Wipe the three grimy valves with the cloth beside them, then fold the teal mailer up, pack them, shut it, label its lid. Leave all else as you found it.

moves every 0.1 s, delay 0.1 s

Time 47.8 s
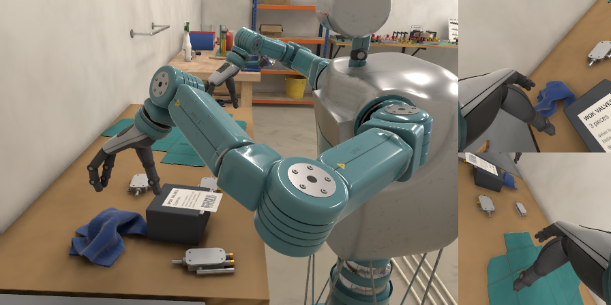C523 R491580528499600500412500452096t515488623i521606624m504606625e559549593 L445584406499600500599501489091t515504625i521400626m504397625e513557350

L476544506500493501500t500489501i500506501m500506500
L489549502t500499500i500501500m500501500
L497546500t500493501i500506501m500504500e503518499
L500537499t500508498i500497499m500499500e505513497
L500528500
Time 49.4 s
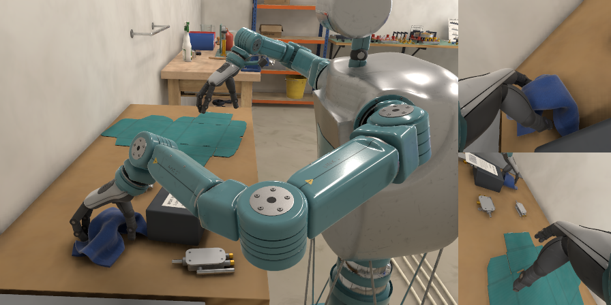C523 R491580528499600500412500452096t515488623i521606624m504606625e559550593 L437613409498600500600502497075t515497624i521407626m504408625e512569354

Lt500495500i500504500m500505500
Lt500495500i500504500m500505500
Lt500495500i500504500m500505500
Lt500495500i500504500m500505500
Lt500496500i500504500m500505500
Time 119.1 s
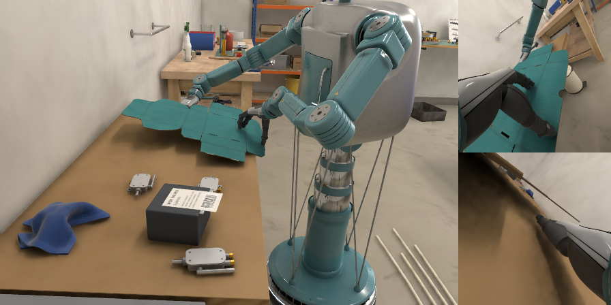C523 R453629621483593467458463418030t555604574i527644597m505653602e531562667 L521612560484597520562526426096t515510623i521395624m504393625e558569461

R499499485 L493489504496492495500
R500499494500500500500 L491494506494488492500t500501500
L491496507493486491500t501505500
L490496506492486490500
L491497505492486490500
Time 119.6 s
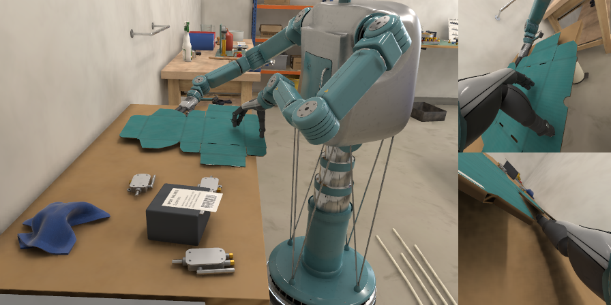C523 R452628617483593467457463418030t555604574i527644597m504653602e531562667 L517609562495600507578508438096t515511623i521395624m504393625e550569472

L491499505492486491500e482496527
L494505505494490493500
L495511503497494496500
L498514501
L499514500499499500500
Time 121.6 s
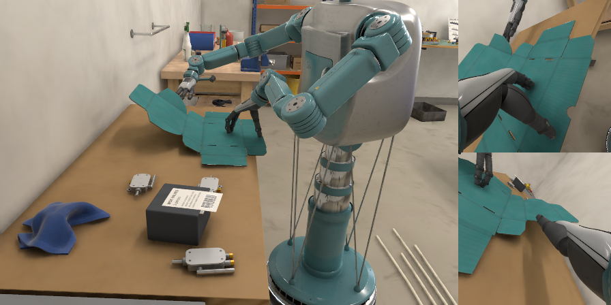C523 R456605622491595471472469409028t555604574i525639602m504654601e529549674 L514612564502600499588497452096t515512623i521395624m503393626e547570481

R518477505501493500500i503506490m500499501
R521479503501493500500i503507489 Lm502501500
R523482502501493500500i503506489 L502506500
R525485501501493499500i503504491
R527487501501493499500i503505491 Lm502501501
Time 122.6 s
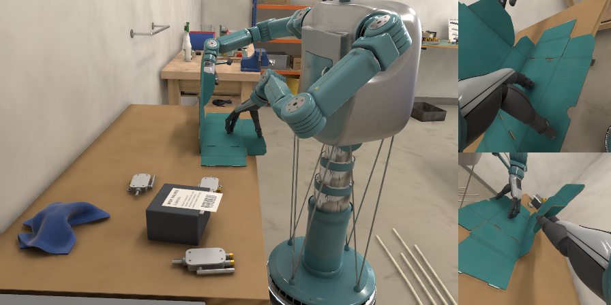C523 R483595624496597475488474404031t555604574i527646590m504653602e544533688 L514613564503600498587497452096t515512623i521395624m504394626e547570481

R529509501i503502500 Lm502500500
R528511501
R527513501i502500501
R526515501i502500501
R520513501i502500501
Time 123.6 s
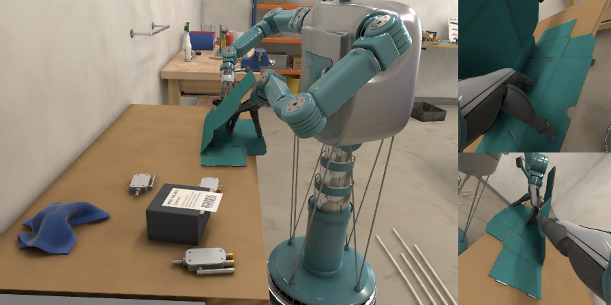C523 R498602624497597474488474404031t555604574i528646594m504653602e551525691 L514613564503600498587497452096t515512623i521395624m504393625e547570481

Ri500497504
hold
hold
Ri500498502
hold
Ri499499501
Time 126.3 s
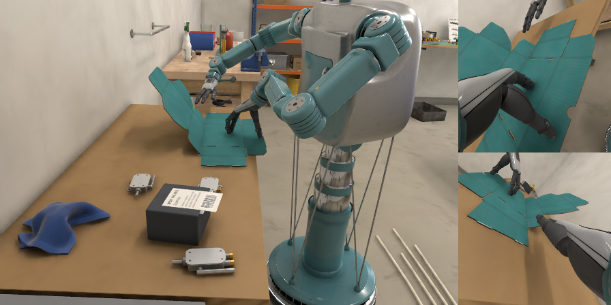C523 R477615642489595472468470410030t555604574i527644596m505653602e546540687 L514613564503600498587497452096t515512623i521395624m504394625e547570481

hold
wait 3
R499500499
hold
hold
hold
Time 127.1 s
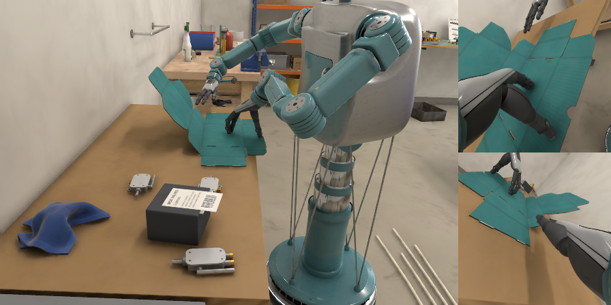C523 R477615641489595471468470410030t555604574i527644596m505653602e546540687 L514613564503600498587497451096t515512623i521395624m504394625e547570481

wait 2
Re504508500
Re507514499
R500501500e508515499
Re507514498
Re507514498
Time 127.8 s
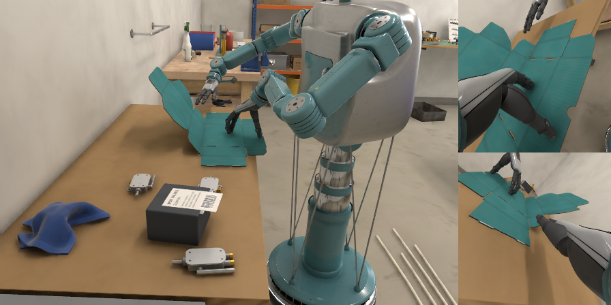C523 R477615641489595471468469410030t555604574i527644596m505653602e549546687 L514613564503600498587497451096t515512623i521395624m504394626e547570481

Re508517497
Re508520495 Lm501501500
Re509520494
Re508522492
Re508525490
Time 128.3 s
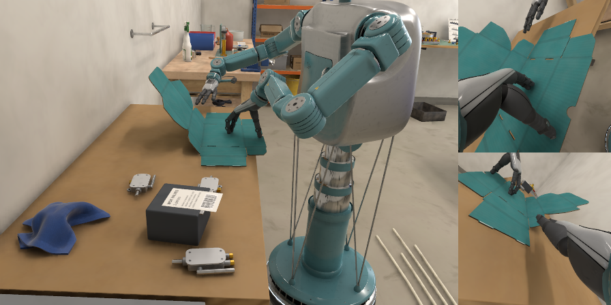C523 R477615641489595471468469410030t555604574i527644596m505653602e553556684 L514613564503600498587497451096t515512623i521395624m504393625e547570481

Re507525488
Re506525486 Lm501502501
Re505526483
R499501499e503526481
R491508495e492520480
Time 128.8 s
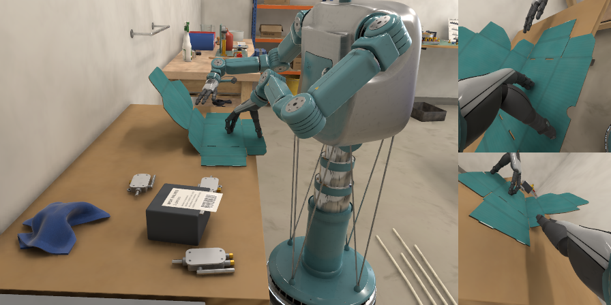C523 R477616641489595471468469410030t555604574i527644596m505653602e556569676 L514613564503600498587496451096t515512623i521395624m504393625e547570481

R481516489500499500500
R476521485
R476521483
R484515476
R493507470
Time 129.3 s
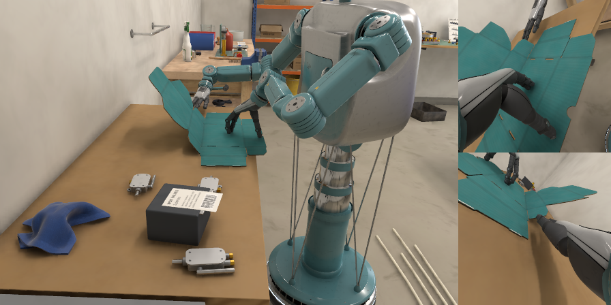C523 R467624633490595471469469410030t555604574i527644596m505653602e545574665 L514613564503600498587496451096t515512623i521395624m504394625e547570481

R504498478 Lm501502502
R512490493
R517487503
R518487504
R519488502
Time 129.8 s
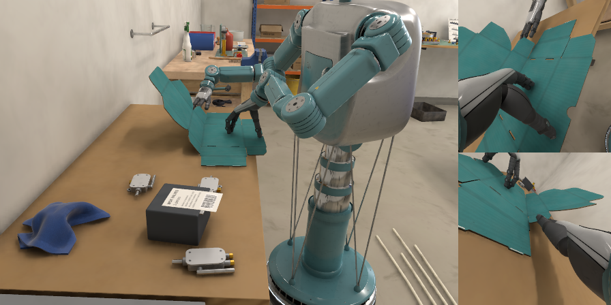C523 R472620628489595471468470410030t555604574i527644597m505653602e552575668 L514613564503600498587497451096t515512623i521395624m504394626e547570481

R520489500500499500500
R519489497502498499500 Lm501501500
R517487494505497498500
R513485492509496497500i500499500
R509483491513495496500i501500499
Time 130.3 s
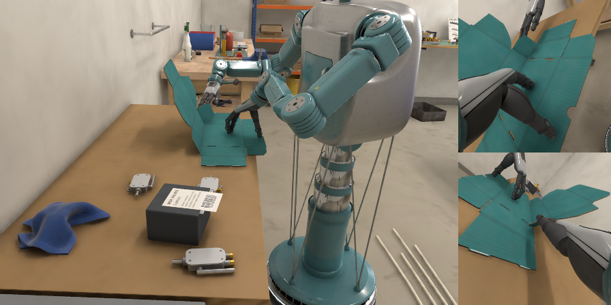C523 R481614626493597478471477407029t555604574i526643598m505653602e558571674 L514613564503600498587497451096t515512623i521395624m504394625e547570481

R507483491514494496500
R507483491514494497500
R507483490514494497500
R505483488515494497500i502501499
R503485486515494497500i500501500
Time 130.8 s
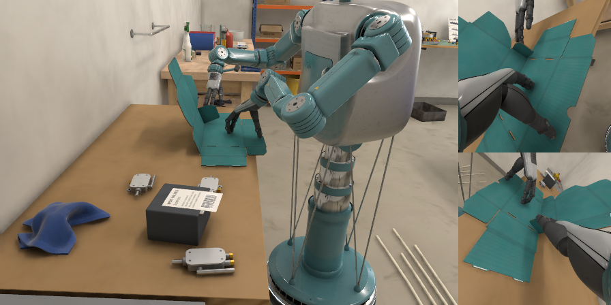C523 R485604622501600507481507402029t555604574i527643596m503652603e549563677 L514613564503600498587497451096t515512623i521395624m504394625e547570481

R500486485515494498500 Lm501501501
R497487484514494498500m502502498
R493488483514495498500
R488491482513496498500m501502498
R485494483511496499500
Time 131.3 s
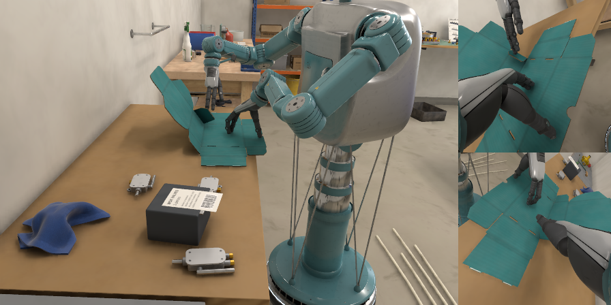C523 R483598615503595530489531405030t555604574i527644597m505653602e533562668 L514613564503600498587497451096t515512623i521395624m504393625e547570481

R488497489506497500500m500501498
R495499495502499500500m500502497
Rm499501498
R500501501
R505500512495502501500m499500500
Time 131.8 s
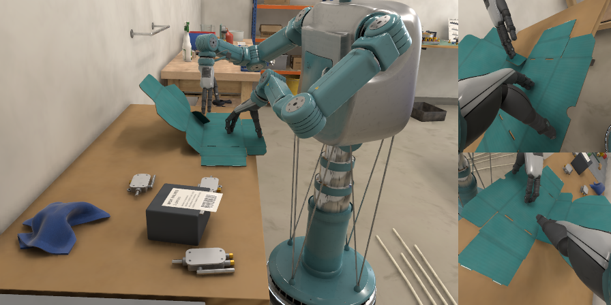C523 R480597612503593536492536407030t555604574i527644597m505654600e528563663 L514613564503600498587497451096t515512623i521395624m504393625e547570481

R511499525488504501500
R509493538484505501500e537490539
R502486544484506502500m499499501e536487535 L501504499
R496482547484506502500e532485529 L498492496500503498500
R496482547484506502500m500499501e529487522 L493478492500507499500
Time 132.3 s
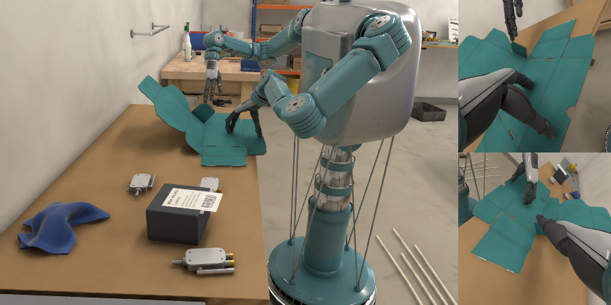C523 R483593630501599511482511402030t555604574i527644597m504654601e545557679 L514612564504600498587496450096t515512623i521395624m505394626e547570480

R510496537485504502500e537504513 L489476493501512501500
R530514525487502502500e549521505 L489486496501516501500m499499499
R543525518488501502500e557529498 L488496498500519500500
R546527517489501502500 L487498499500519500500
R546527517488501502500 L486499499501519500500
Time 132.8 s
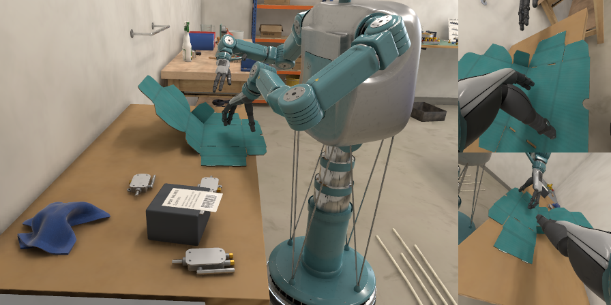C523 R500599643495599484478483404030t555604574i527644597m504653601e570566681 L507605562502600498567497426096t515512623i521395624m504394625e542561474

R546528516488501502500 L485500498501519500500
R546528515488501502500 L485500498501518501500
R546528514488501502500 L485501499501518501500
R545528506488501502500 L486501499501519500500
R544528496489501502500 L486501499501519500500
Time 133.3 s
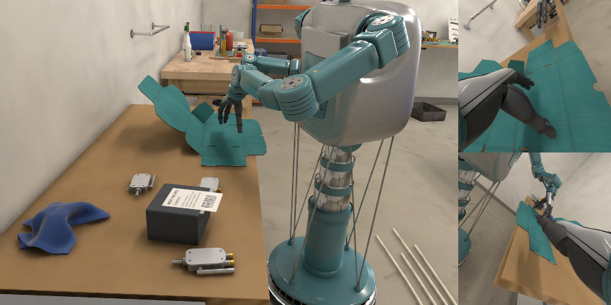C523 R521612648490593464477463410030t555604574i527644597m504653601e595574670 L500605561501600499542499409096t515512623i521395624m504394625e539555474

R541527483490501502500 L487503499501519501500
R538525473492501501500 L488505500500518501500
R535523467492501501500 L490512500500514501500
R534522465492502501500 L491518501500510500500
R532522464492502502500e527500473 L494520501500507500500
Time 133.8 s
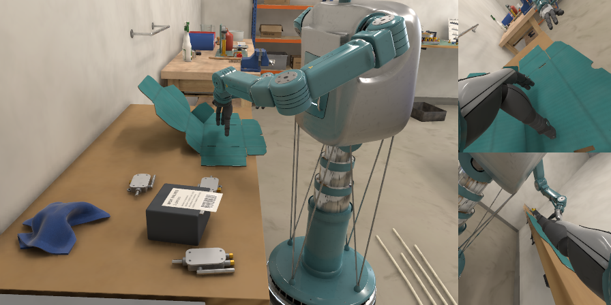C523 R542626632485585449476447419030t555604574i527644597m504653601e612578654 L494611562501600500514500401096t515512623i521395624m504394625e537555480

R529523462493502502500e523493485 L496516501500505500500
R520524459494501501500e514493493 L498511500
R510524456495500501500e503498497
R500524454496500501500e495505497 L500505500499500500500m500499501
R494524455496500501500e489511496
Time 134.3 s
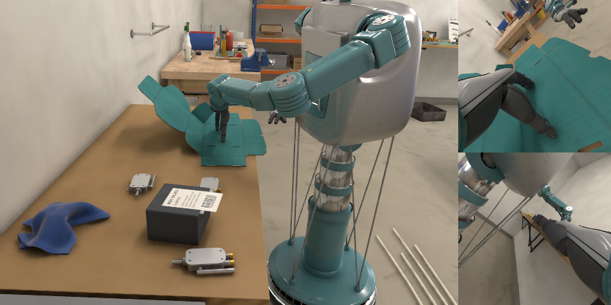C523 R548637611482579442477439424030t555604574i527644597m504653601e617577649 L493614562500600501511501401096t515512623i521395624m504395625e537557482

R492521459496500501500e488513493
R493517465e487511496
R495510478499500500500e491506499 Lm499498501
R498504492e496502501 Lm499497501
hold
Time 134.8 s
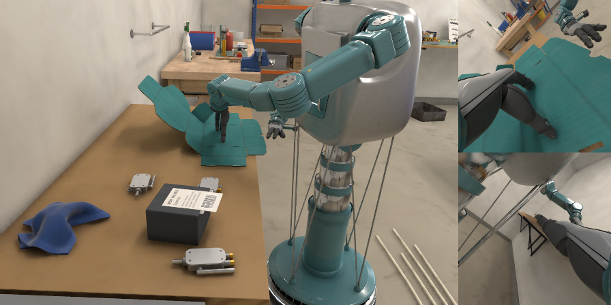C523 R545644596481577439478436426030t555604574i527644597m504653601e612581647 L493614562500600502511502401096t515512623i521395624m505395626e537557482

hold
Lm499496500
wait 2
R500500501 Lm498496499
Lm499496499
Lm499497500
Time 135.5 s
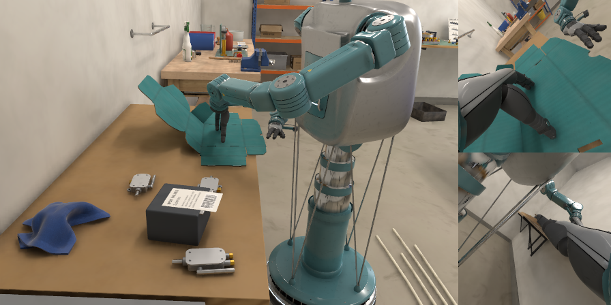C523 R545644596481577439478436426030t555604574i527644597m504653601e612581647 L493614562500600502511502401096t515512623i521395624m504393625e537557482

R499501501 Lm499498500
Lt500501500
hold
R497500499
R489500496 Lt501500500m499499501
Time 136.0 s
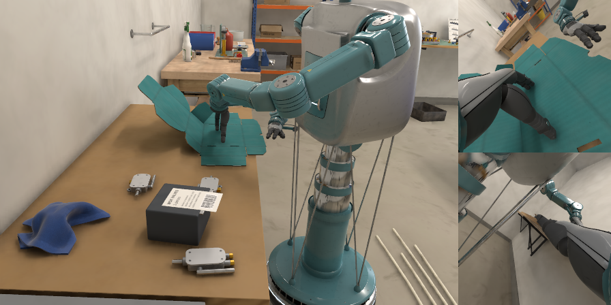C523 R545644597481577439478436426030t555604574i527644597m504653601e612581647 L493614562500600502511502401096t515513623i521395624m504393625e537557482

R482500493
R479500492 L500504499
R482498493
R488493496
R494487498 Lt499500500
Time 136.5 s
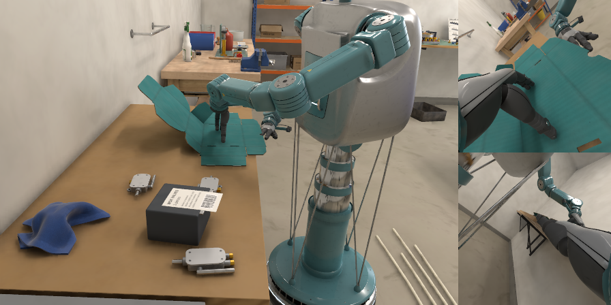C523 R536643593481577439478436426030t555604574i527644597m504653601e606585647 L493614562500600502510502401096t516512623i521395624m504393625e537557482

R499482500501500499500
R500480501502500499500 Lm500500501
R499479502503500499500m500500501
R497478502503500499500
R495478502504500499500m499502498 Lm500501500
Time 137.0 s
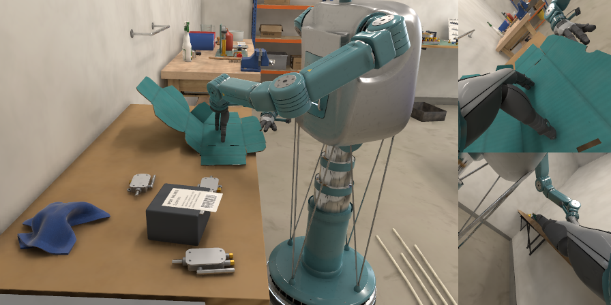C523 R536633594483580442477440424029t555604574i527644597m505651605e610581651 L493613562500600502511502401096t515513623i521395624m504393625e537557482

R492478501504500499500m499501498 Lt500499500
R489479501503500499500m498501499
R487481501503500499500m498502497 Lm500501501
R484482501504500499500m497503496 Lt501498501
R482483501505501498500m497503497
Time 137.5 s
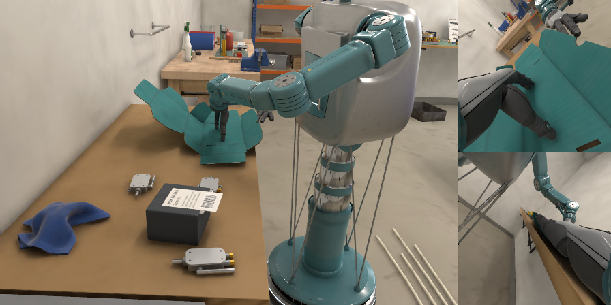C523 R531623595484584448476446419028t555604574i527644597m506650606e607578657 L493613562500600502511502401096t515513622i521395624m504393625e537557482

R480485502505501498500m496505494
R479488502505501498500m495505493 Lt501498501m500502502
R477491502505501498500m494505494 Lt501498501
R476493501505501498500m493506492 Lm501503501
R475496501505501498500
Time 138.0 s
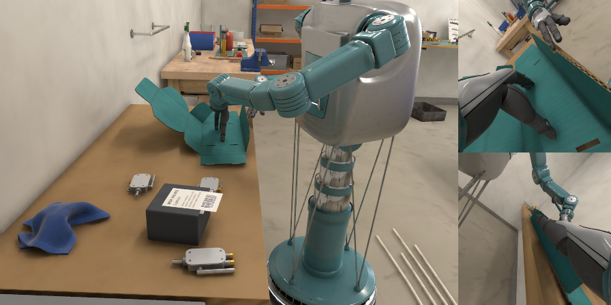C523 R520617597487590458475456414029t555604574i527644597m508652605e596579663 L493613562499600502511502401096t515512623i521395624m503392625e537557482

R476499501505502498500m492506492 Lt502498500
R476503502505502498500m491506492
R480505502505502498500m491505491 Lt501499500m502504501
R487504502m492504493
Rm493502495 Lt500501500
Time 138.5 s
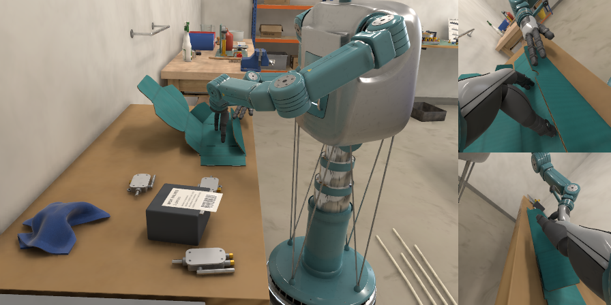C523 R512618598489593464474462411031t555604574i527644597m504656599e586581665 L492614562500600502511502401096t516511623i521395624m503392625e537557482

R498502501m494501496 Lt499502500m503505501
Rm494501496
Rm495500496
Rm496501496
Rm496502494
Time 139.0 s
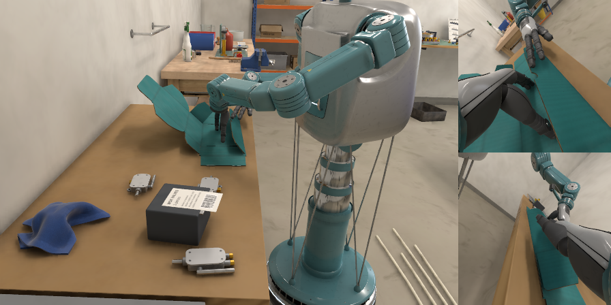C523 R512618598489593464474462411032t555604574i527644597m502657596e586581665 L493614562500600502511502401096t515512623i521395624m505394625e537557482

Rm497500496
Rm498499499 Lm501504502
Rm498498502
Rm499497504
R498501501m499497505 Lm500503501
R496502501500500500500m499497506
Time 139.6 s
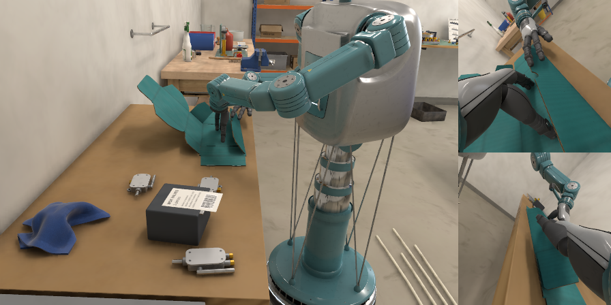C523 R512618598489593464474462411032t555604574i527644597m503658593e586581665 L493614562500600502511502401096t515513623i521395624m505394626e537557482

R495503501m498496507
R495503501m498496507
hold
Rm498496506 Lm499503500
R499501500501500499500
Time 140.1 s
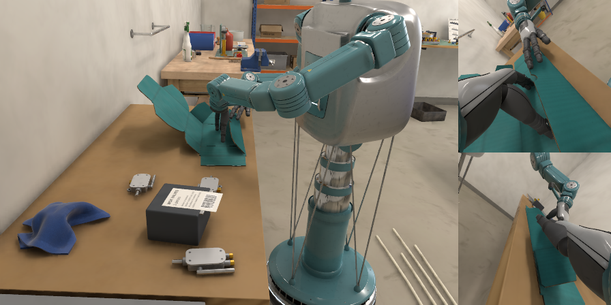C523 R510619598488592464474462411032t555604574i527644597m504657596e584582664 L493614562500600502511502401096t515512623i521395624m505394626e537557482

Rm498495506
Lm500503501
Rm498495507 Lm500502501
Rm499495507
Rm499494508
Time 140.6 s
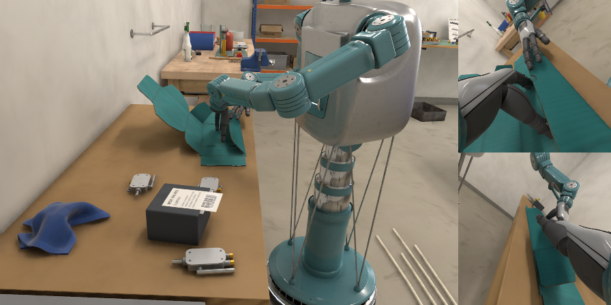C523 R510619598489592464474462411031t555604574i527644597m504656599e584582664 L493614562500600502511502401096t515513623i521395624m504394625e537557482

Rm499493508
Rm499494507
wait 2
Rm499495505
Lm500502502
hold
Rm499494506
hold
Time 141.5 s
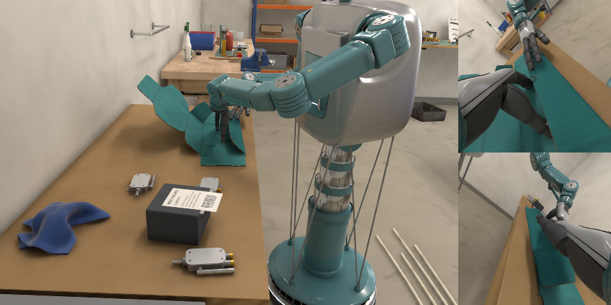C523 R510619598489592463474462411029t555604574i527644597m505652603e584582664 L493614562500600502511502401096t515513623i521395624m504394626e537557482

hold
hold
Lm500502500
hold
Rm498496504
hold
hold
Lm500502501
hold
Rm498496504
hold
hold
Rm497496504
hold
Rm497496505
hold
hold
Rm498496504 Lm499501501
hold
R500502500m498497503
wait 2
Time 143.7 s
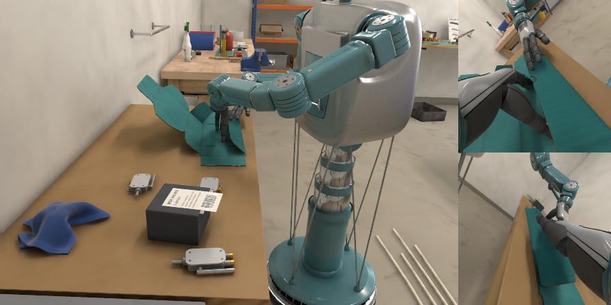C523 R510619598489592464474462411030t555604574i527644597m504653602e584582664 L493614562500600502511502401096t515513623i521395624m504393625e537557482

hold
hold
Lm500501500
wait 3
R508498500499501500500m498497503
R517495500497501500500 Lm500502501
R522496500495500500500 L501504499
R522500499495500501500
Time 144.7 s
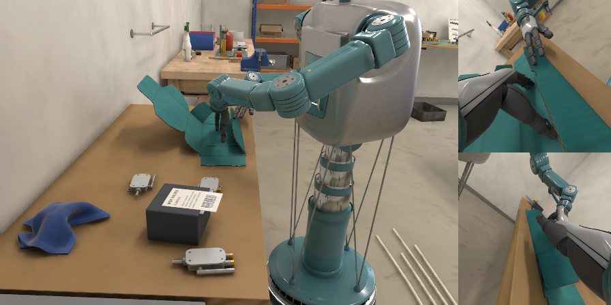C523 R517617598488590459475457413029t555604574i527644597m503652604e590580665 L493614562500600502511502401096t515513623i521395624m504394625e537557482

R521503498495500501500
R521506498494500501500m500500501 L501501498
R520508499494500501500 L503483495498497499500e497488489
R519509503495500501500m501502498 L506463491498493499500t500498501i500501501m500504502e497479479
R512505522500499500500m501502498 L509455491499490500500m500501500e499477476
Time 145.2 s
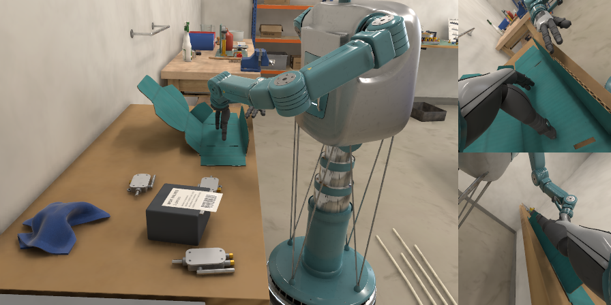C523 R526620597485586451476449418029t555604574i527644597m503652604e603578661 L494607560500600500515500401096t515512623i521394624m504395626e536553478

R505501543504498499500m501502497 L512462493500488500500t500497501i500505502m500502500e502481479
R500499555506498498500 L511475496500485500500t500496501i500505501m500502499
R499498557506498498500 L510484498500483499500t500494501i500506501m500503500
R497494556510497498500 L510489498500482499500i500504500m500504500
R495490555513497497500 L510490498500481500500t500495500i500504500m500506500
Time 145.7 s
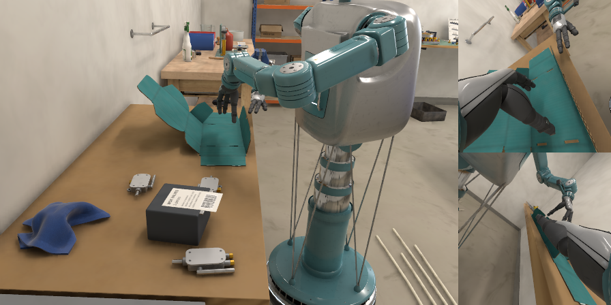C523 R528619626490592462478460411030t555604574i527644597m504654602e603569671 L500593557500600500544500410089t515505625i521402626m504400626e538547469

R493487554515497497500 L511491499500481500500t500496500i500504500m500504500
R493487550514498497500 L512492499500481499500t500494500i500504500m500506500
R495491531509499498500 L511493499500481499500i500503500
L511495499500481500500t500494500i500505500m500506500
R499500501 L510496499500481499500i501503500
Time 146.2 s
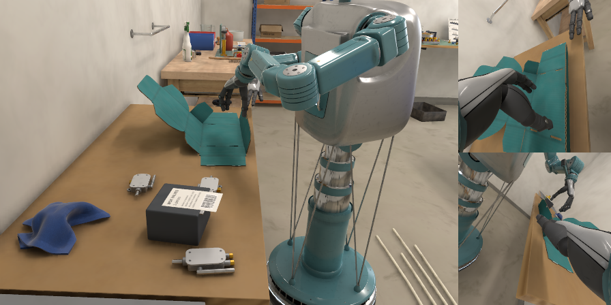C523 R526614643494597476479475405030t555604574i527644597m504654601e599560679 L505589557500600500570500428076t516498625i521408626m504407626e539549468

L509498499499482498500t500494500i501505500m500507500
L507499499499482497500t500496500i500508500m500505500
L507500499499482497500t500494500i500506500m500507500
L508501499499482497500t500497500e495502510
L507502498499482497500t500494500i500504500m500505500
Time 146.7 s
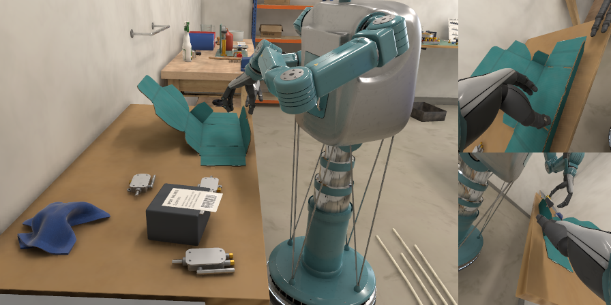C523 R526615643494597476479476405030t555604574i527644597m504654601e599560679 L510589556505600500591495458060t516491625i521416626m504416626e538551472

L507503498499482497500t500496500m500506500
L507503498498482497500t500494500i500506500
L507503498498482497500t500491500i500505500m500506500
L506503498499481498500t500494500i500505500m500506500
L507504499499481497500i500506500m500506500e495500513
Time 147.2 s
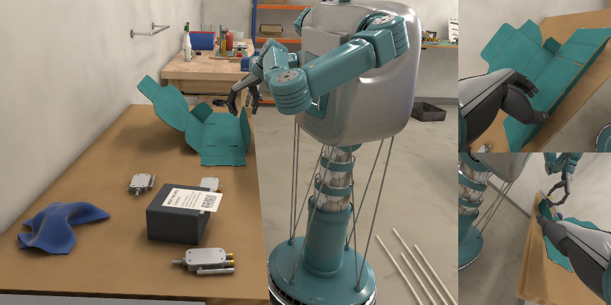C523 R526615643494597476479476405030t555604574i527644597m504654601e599560679 L513590555510600500599490487043t516482625i521423626m504424626e537554479

L507504499499483497500t500497500i500506500m500506500e493493511
L504502499499490499500t499496500i500505500e495493506
L501501499499496500500t500496500
Lt500496499i500504499m500502499
L500500500t500498500i500501500m500500499
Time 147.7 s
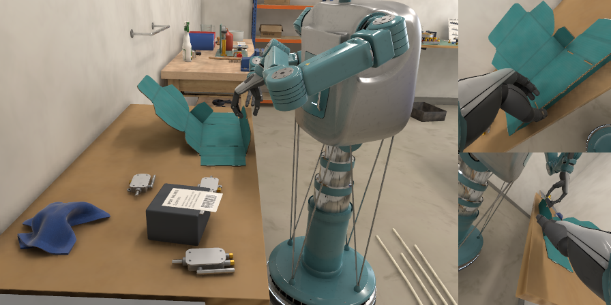C523 R526615643494597476479476405030t555604574i527644597m504654601e599560679 L515591554512599501599488504032t515477625i521430626m504430626e535552482

hold
L500504501
L501512501500501501500
L501518500500501502500t500499500m500501501
L501520500500500503500
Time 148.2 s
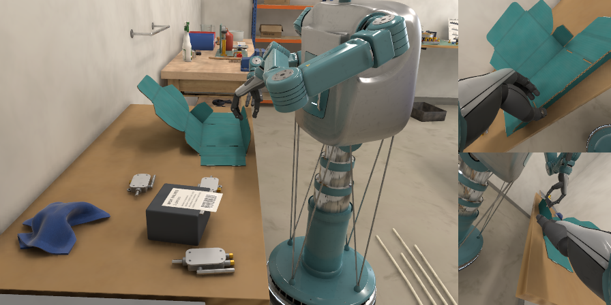C523 R526615643494597476479476405030t555604574i527644597m504654601e599560679 L515596554510599500599490502031t515476625i521430626m504430625e536554482

L501520500500500504500i500501500
L501520500500500504500m500501500
L501516500
hold
L500502500
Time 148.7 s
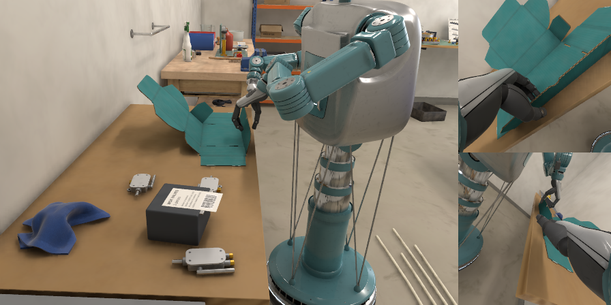C523 R526615643494597476479476405030t555604574i527644597m504654601e599560679 L516604554506600501600494503030t515476625i521431626m504431626e538559481

hold
L500500500t500494500i500507500m500506500
hold
Li500507500m500506500
Lt500495500i500507500m500506500
Lt500495500i500507500m500506500
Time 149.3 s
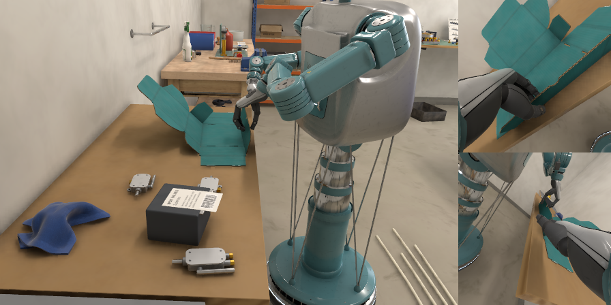C523 R526615643494597476479476405030t555604574i527644597m504654601e599560679 L515604554506600501600494503016t516469625i521439626m504438626e538559481

Lt500495500i500507500m500506500
Lt500495499i500508499m500506499
Lt499495499m500506499
Lt499495500m500506500
Lt500495498i500505498m500501499
